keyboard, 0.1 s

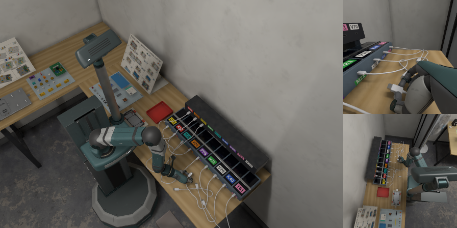R 67 1687 691, 57 72 40, 57 0 -82, 5, tips 18 32 106, 19 60 107, 7 45 64. Base. Camera 1703, -2 82 57, 100 3 0

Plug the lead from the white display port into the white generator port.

> f2 x3
